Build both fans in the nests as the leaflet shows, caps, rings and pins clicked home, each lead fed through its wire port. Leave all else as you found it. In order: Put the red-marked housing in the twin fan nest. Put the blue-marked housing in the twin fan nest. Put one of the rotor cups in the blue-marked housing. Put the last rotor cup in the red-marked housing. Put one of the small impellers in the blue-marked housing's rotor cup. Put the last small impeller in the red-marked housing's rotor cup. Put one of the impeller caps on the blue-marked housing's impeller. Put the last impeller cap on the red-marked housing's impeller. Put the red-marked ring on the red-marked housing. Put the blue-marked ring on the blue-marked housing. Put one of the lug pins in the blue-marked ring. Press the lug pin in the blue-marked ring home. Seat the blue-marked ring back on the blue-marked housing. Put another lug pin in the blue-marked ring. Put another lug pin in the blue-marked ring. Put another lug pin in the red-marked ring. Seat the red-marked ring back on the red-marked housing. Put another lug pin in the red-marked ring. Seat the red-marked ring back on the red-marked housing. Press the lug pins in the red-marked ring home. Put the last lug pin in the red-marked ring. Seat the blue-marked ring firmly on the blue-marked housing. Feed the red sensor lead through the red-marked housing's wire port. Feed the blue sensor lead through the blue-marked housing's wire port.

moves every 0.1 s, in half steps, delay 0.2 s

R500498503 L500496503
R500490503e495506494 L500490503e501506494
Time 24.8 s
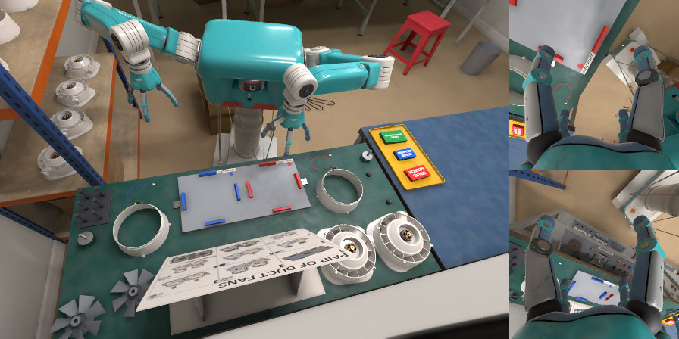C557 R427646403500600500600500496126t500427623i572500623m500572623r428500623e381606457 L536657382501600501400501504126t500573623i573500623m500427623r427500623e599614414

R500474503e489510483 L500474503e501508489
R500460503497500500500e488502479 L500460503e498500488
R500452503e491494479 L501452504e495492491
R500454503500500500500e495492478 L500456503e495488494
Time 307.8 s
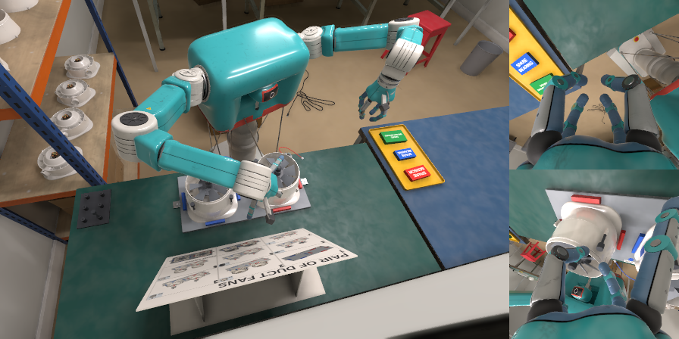C557 R519658334524588541414500551024t500481623i596500609m500519623r407500611e440615342 L605647403500600500414500449031t500522623i522500623m500478623r478500623e635612466

R497518503
R498518501
R500518503
R500510503
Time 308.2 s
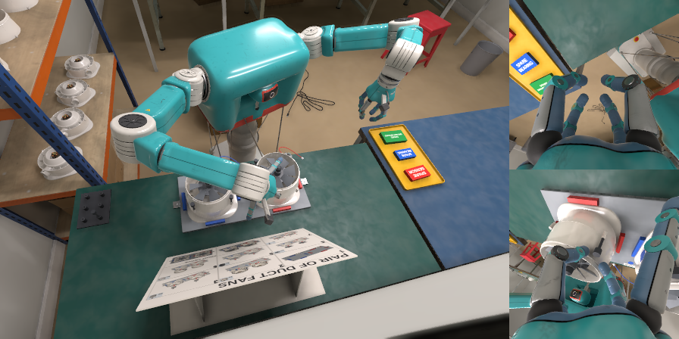C557 R519662335524588540414500551024t500481623i596500609m500519623r407500611e439617342 L605647403500600500414500449031t500522623i522500623m500478623r478500623e635612466

hold
hold
Rt500504500m500495500
hold
Rt500504500m500495500
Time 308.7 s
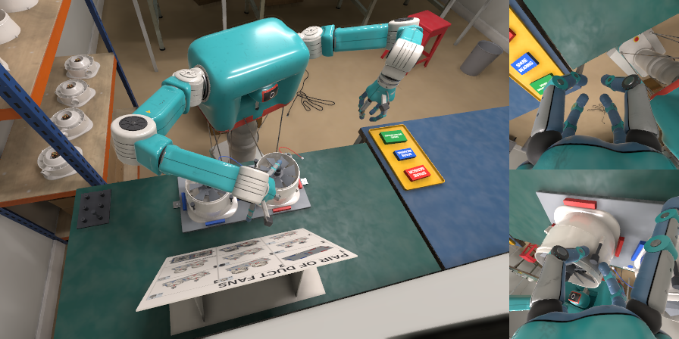C557 R519665335524588540414500551024t500481623i596500609m500519623r407500611e439618342 L605647403500600500414500449031t500522623i522500623m500478623r478500623e635612466

Rt500504500m500494499
Rt500504500m500494500
Rt500504500m500495500
Rm500495500
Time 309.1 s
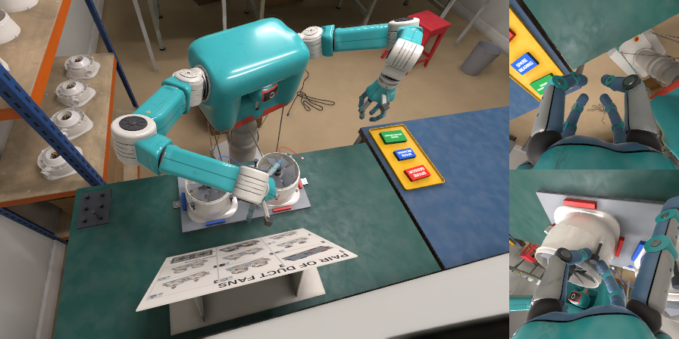C557 R519665335524588540414500551013t500487623i596500609m500513623r407500611e439618342 L605647403500600500414500449031t500522623i522500623m500478623r478500623e635612466

Rt500499500m500494499
Rt500502499m500497498
Rt500506497i499500501m500492495r498500498
Rt500511495i497500503m500488493r501500501
Rt500509495i494500505m500489494r504500503
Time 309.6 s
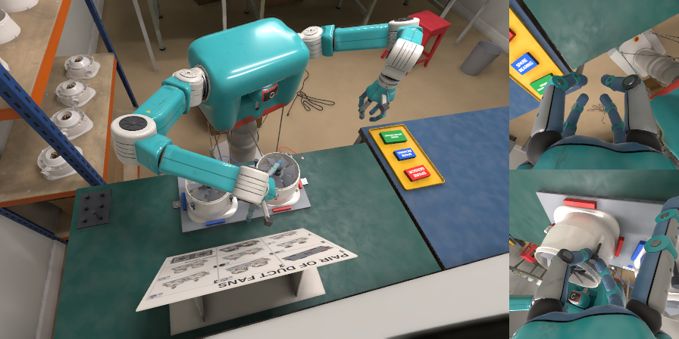C557 R519665335524588540414500551009t500487624i596500609m500510624r406500611e439618342 L605647403500600500414500449031t500522623i522500623m500478623r478500623e635612466

Rt500505498i493500505m500493497r504500503
Ri495500504
Rt500505498i495500503r504500503
Ri495500503
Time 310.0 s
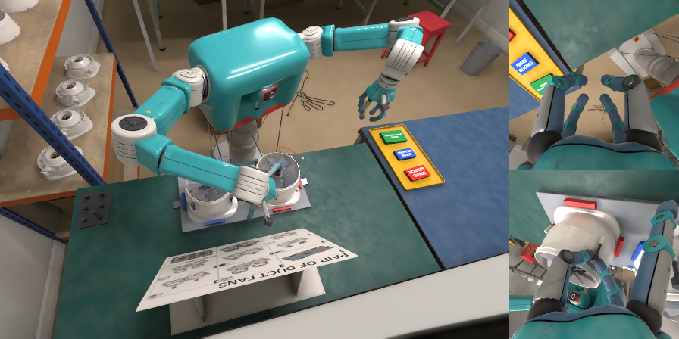C557 R519665335524588540414500551007t500489623i591500613m500509623r410500614e439618342 L605648403500600500414500449031t500522623i522500623m500478623r478500623e635612466

hold
Ri496500502
hold
Rr499500499
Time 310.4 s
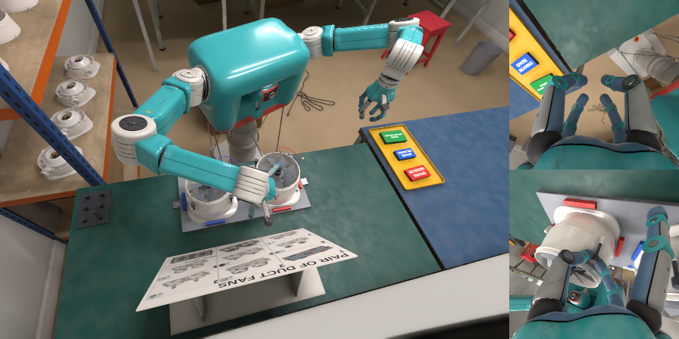C557 R519665335524588540414500551007t500489623i584500617m500510624r414500617e439618342 L605648403500600500414500449031t500522623i522500623m500478623r478500623e635612466

R498496501
R498494501
Rr502500501
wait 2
R498498501r503500502
hold
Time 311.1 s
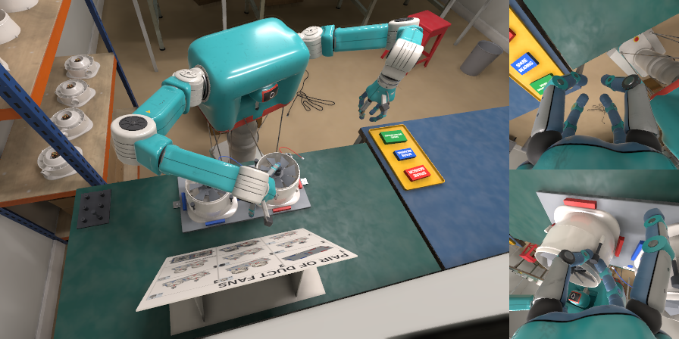C557 R519665335524588540414500551008t500489623i583500618m500510624r415500617e439618342 L605648403500600500414500449031t500522623i522500623m500478623r478500623e635612466

R498498501
hold
hold
R498498501
R498500501
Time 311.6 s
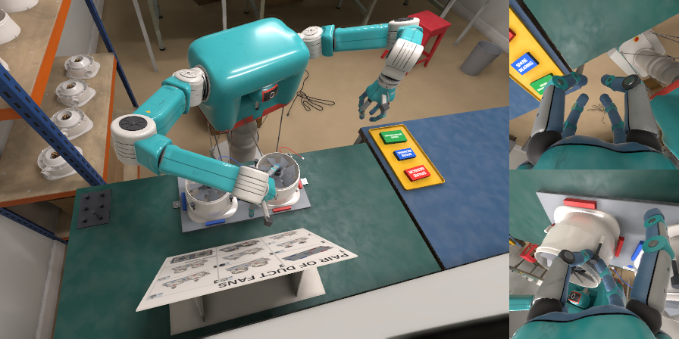C557 R519665335524588540414500551008t500489623i583500618m500510624r417500619e439618342 L605647403500600500414500449031t500522623i522500623m500478623r478500623e635612466

hold
R498502501
Rt500506496i499500501m500491495
Rt500507496i497500502m500490494r501500501
Rt500508496i496500502m500488494r502500501
Rt500509495i495500503m500487493
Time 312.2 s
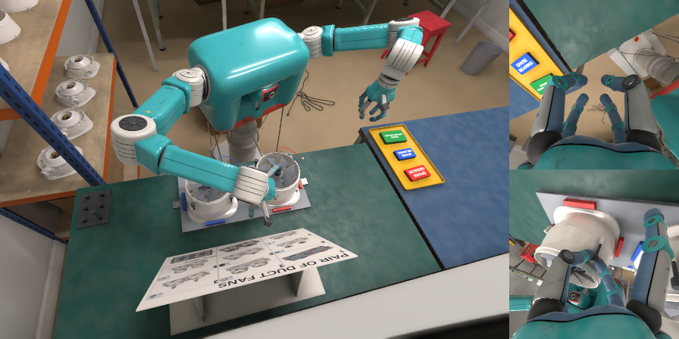C557 R519665335524588540414500551007t500489623i582500618m500509623r417500619e439618342 L605647403500600500414500449031t500522623i522500623m500478623r478500623e635612466

Rt500510494i496500502m500486492
Rt500511494i497500502r502500501
Rt500505497i499500500m500492496r501500500
R498498501t500499500i502500499m500500501r499500500
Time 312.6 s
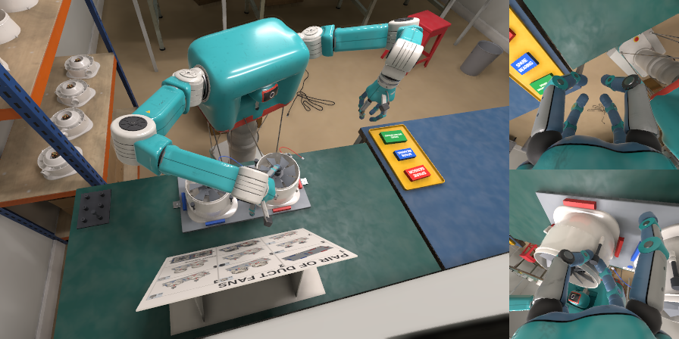C557 R518665335524588540414500551006t500490622i578500621m500509623r420500620e439618342 L605648403500600500414500449031t500522623i522500623m500478623r478500623e635612466

R498496501t500498500m500502500
Rt500497500m500503500r499500500
R500484500t500497500m500504499
R500464500t500494500i505500497m500507500r496500497
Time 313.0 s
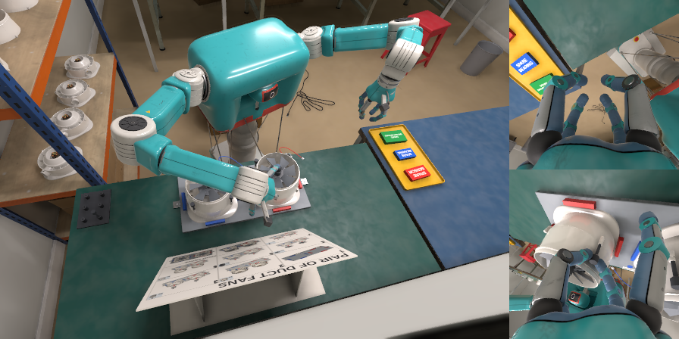C557 R518665335524588540414500551010t500487623i579500620m500510624r418500620e439618342 L605648403500600500414500449031t500522623i522500623m500478623r478500623e635612466

R503456500t500496500i511500493r491500494
R510468497t500498500i511500493r489500493
R514484491i510500493m500502500r490500492
R515496490i507500495r495500496
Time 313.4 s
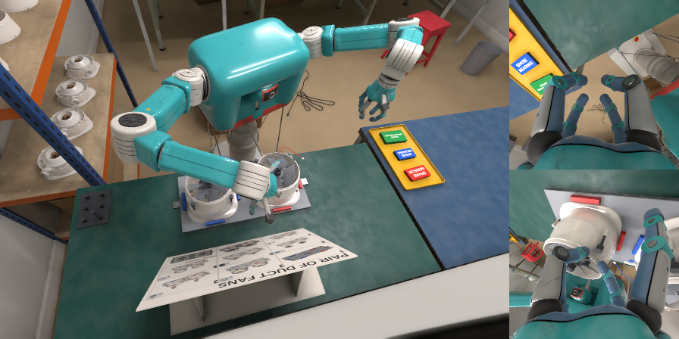C557 R519659335524588540414501551021t500482623i585500617m500516623r413500616e439616342 L605647403500600500414500449031t500522623i522500623m500478623r478500623e635612466

R512502493i506500496
R505508496i504500497
R500512500r497500497
R498512501i501500499r497500497
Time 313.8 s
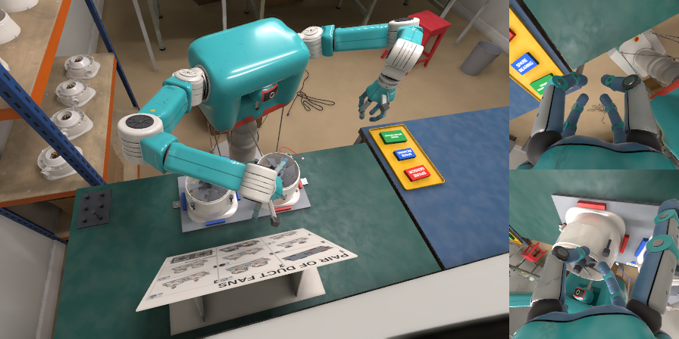C557 R522658333524588540414500551022t500482623i594500611m500517623r408500612e443616341 L605648403500600500414500449031t500522623i522500623m500478623r478500623e635612466

R498512501r497500497
R498510501
R498508501
R498510501
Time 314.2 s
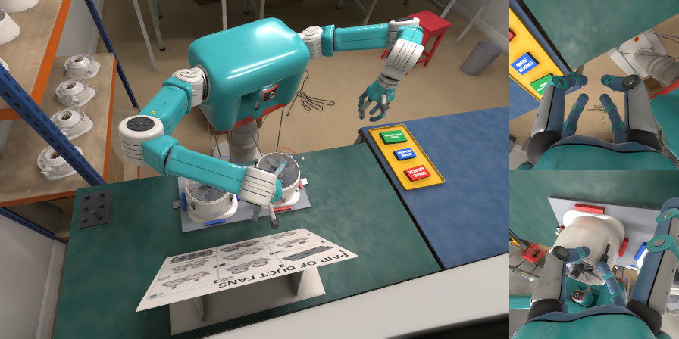C557 R522662333524588540414500551021t500482623i596500609m500517623r407500612e443617341 L605647403500600500414500449031t500522623i522500623m500478623r478500623e635612466

R500510500m500503502
R500510500
Rm500505503
Rm500506503
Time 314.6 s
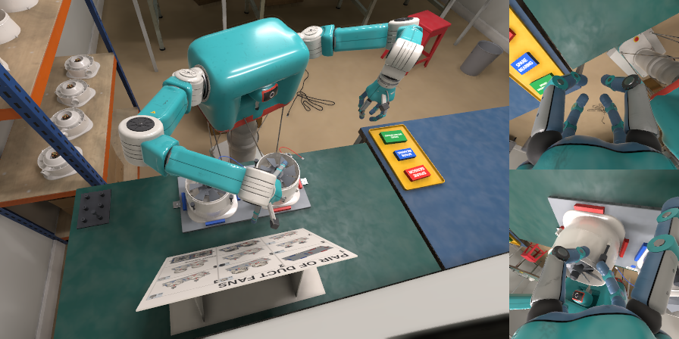C557 R522662333524588540414501551019t500482623i596500609m500514621r407500612e443618341 L605647403500600500414500449031t500522623i522500623m500478623r478500623e635612466

Rm500507504
Rm500508504
Rm500508505
Rm500509505
Rm500510505
Rm500510505
Rm500511505
hold
Rm500512506
Rm500513506
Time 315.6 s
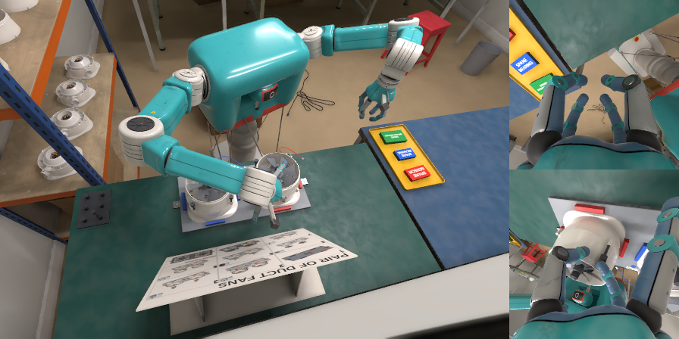C557 R522662333524588540414501551019t500482623i596500609m500515622r407500612e443618341 L605647403500600500414500449031t500522623i522500623m500478623r478500623e635612466

hold
Rm500514505
R498516501m500514505
hold
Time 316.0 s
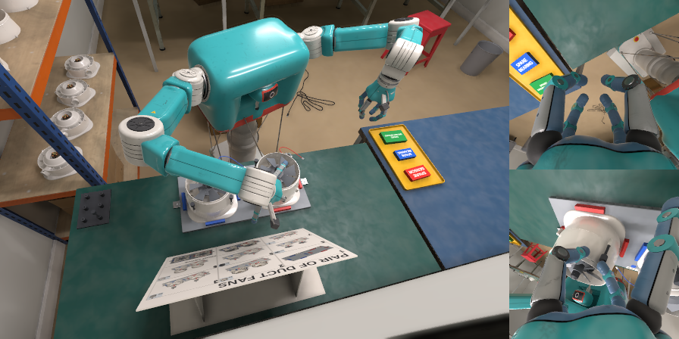C557 R522662333525588540414501551020t500482623i596500609m500516622r407500612e443618341 L605647403500600500414500449031t500522623i522500623m500478623r478500623e635612466

R496516501m500515506
hold
hold
Rm500516506
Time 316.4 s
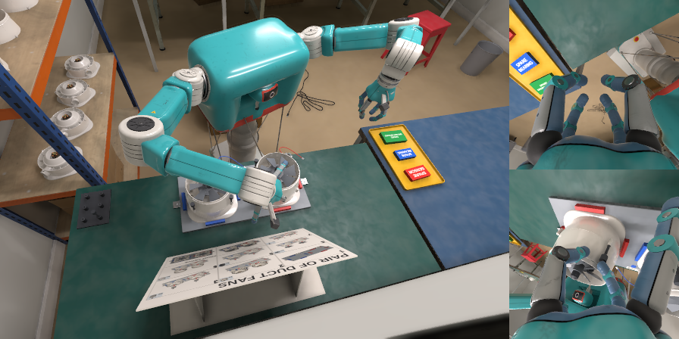C557 R522662333525588540414501551020t500482623i596500609m500516622r407500612e443618341 L605647403500600500414500449031t500522623i522500623m500478623r478500623e635612466

hold
Rm500517506
hold
Rm500518506
hold
Rm500518506
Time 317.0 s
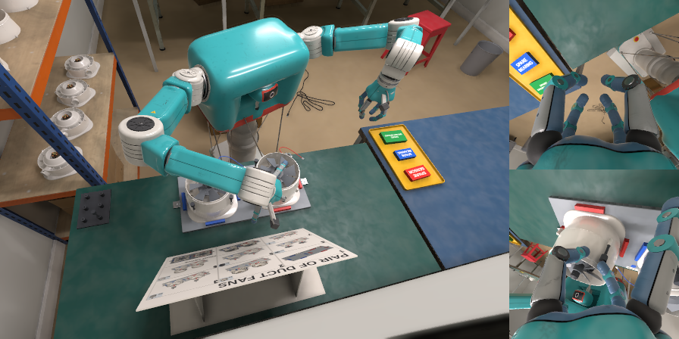C557 R522662333525588540414501551020t500482623i596500609m500516622r407500611e443618341 L605647403500600500414500449031t500522623i522500623m500478623r478500623e635612466

Rm500519506
R498518501
R498520501
Rm500519506
hold
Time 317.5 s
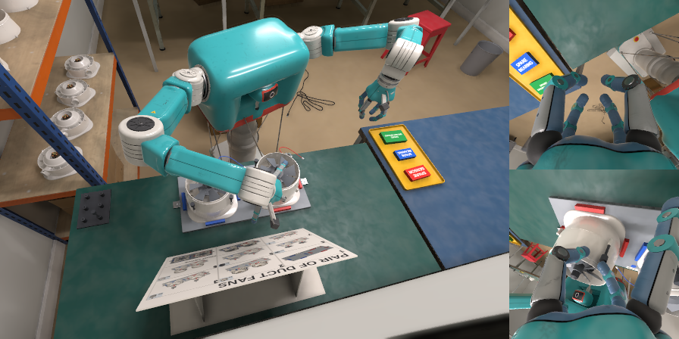C557 R522662333525588540414501551021t500482623i596500609m500517623r407500611e443618341 L605647403500600500414500449031t500522623i522500623m500478623r478500623e635612466

hold
Rm500520506
hold
hold
R496522501
R496524501m500520506
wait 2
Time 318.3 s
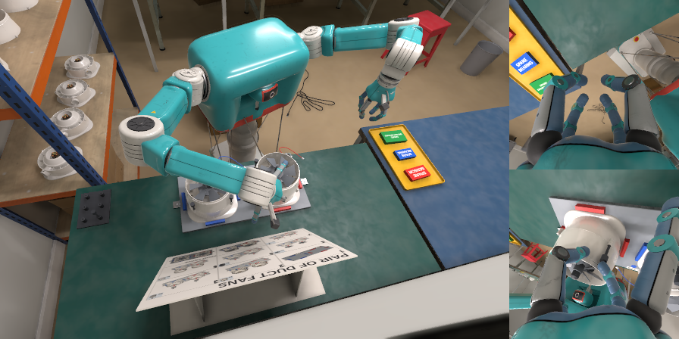C557 R522662333525588540414501551022t500482623i596500609m500517623r407500611e443618341 L605647403500600500414500449031t500522623i522500623m500478623r478500623e635612466

Rm500521506
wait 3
R497526500
Rm500522506
R496526501
hold
hold
Rm500522507
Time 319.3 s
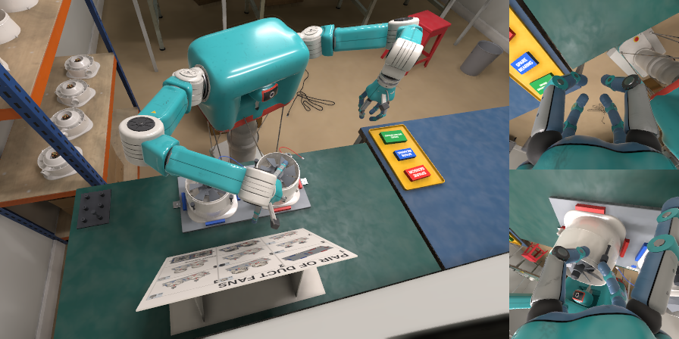C557 R522662333525588540414501551022t500482623i596500609m500518623r407500611e443618341 L605647404500600500414500449031t500522623i522500623m500478623r478500623e635612466

hold
hold
hold
hold
Rm500522507
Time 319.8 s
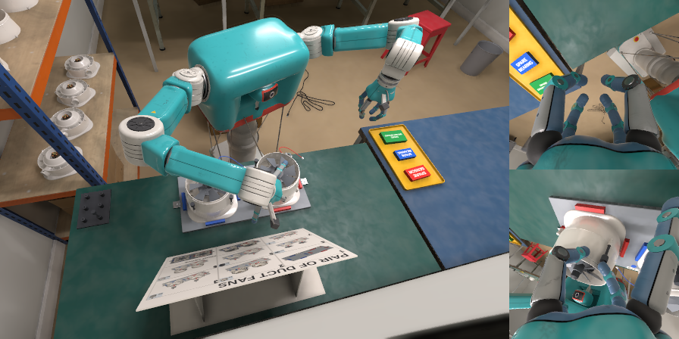C557 R522662333525588541414501551022t500482623i596500609m500518623r407500611e443618341 L605647404500600500414500449031t500522623i522500623m500478623r478500623e635612466

R497516500
R497496500
R491488505
R485492513e482488507
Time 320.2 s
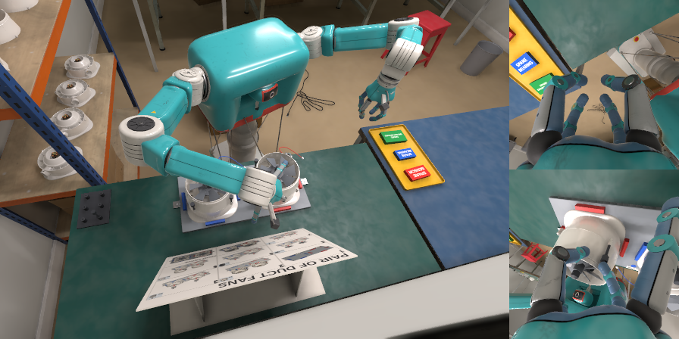C557 R522661332524588540414500551024t500482623i596500609m500520624r407500611e444618341 L605648403500600500414500449031t500522623i522500623m500478623r478500623e635612466

R481498515m500492497
R483510511499498498500m500482494
R489516506m500482494
R495516504
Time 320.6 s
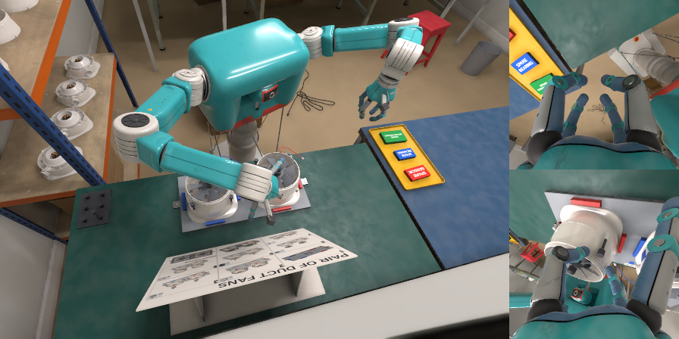C557 R519661334524588540414500551037t500482623i596500609m500533628r407500611e441616342 L605647403500600500414500449031t500522623i522500623m500478623r478500623e635612466

R498512501
hold
Rm500499500
hold
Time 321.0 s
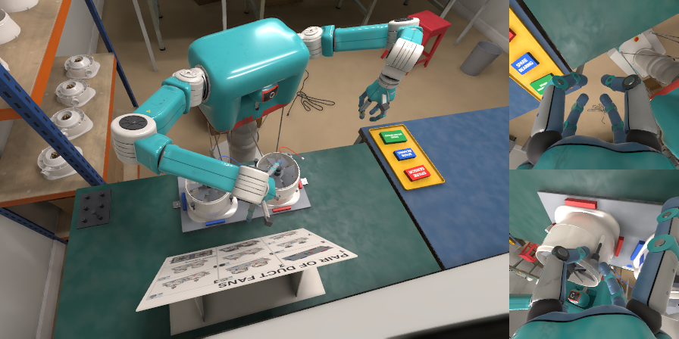C557 R518664335524588540414501550023t500482623i596500609m500519623r407500611e439617342 L605647403500600500414500449031t500522623i522500623m500478623r478500623e635612466

Rr497500497
Rt500499500
hold
Rm500501500
hold
R498494501
R498488501
R498482501
R500478503
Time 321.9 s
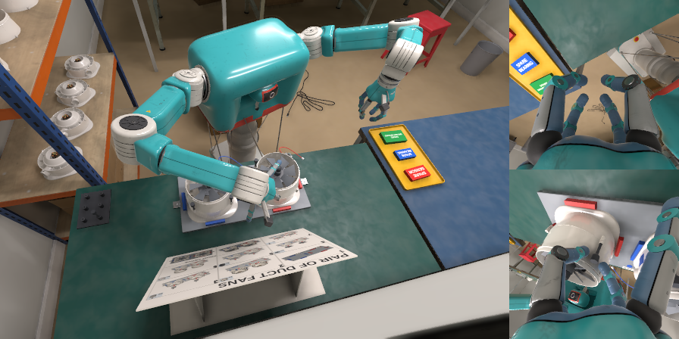C557 R518664335524588540414501550024t500481623i596500609m500519623r407500611e439617342 L605647403500600500414500449031t500522623i522500623m500478623r478500623e635612466

R500476503501502502500
R500476503
R498482501
R498490501
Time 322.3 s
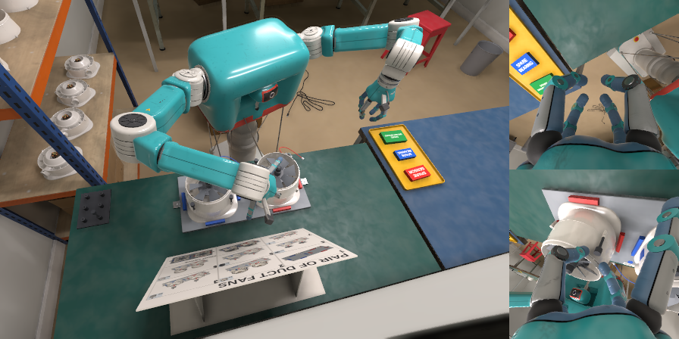C557 R519660335524588540414500551024t500481623i596500609m500519623r407500611e439616342 L605647403500600500414500449031t500522623i522500623m500478623r478500623e635612466

hold
hold
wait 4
R500506503
R500514503
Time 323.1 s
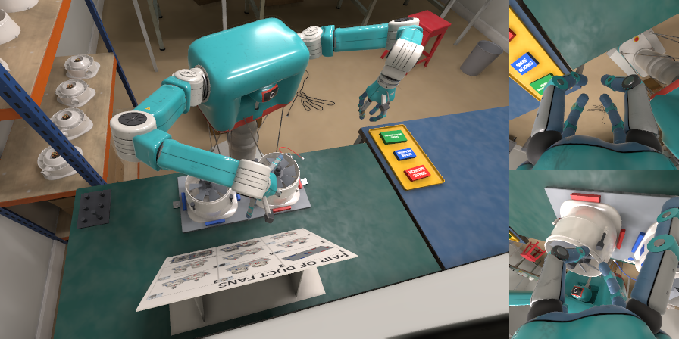C557 R518658335524588541414500551024t500481623i596500609m500519623r407500611e439615342 L605647403500600500414500449031t500522623i522500623m500478623r478500623e635612466

R498518501
R498518501
R498518501
R498516501
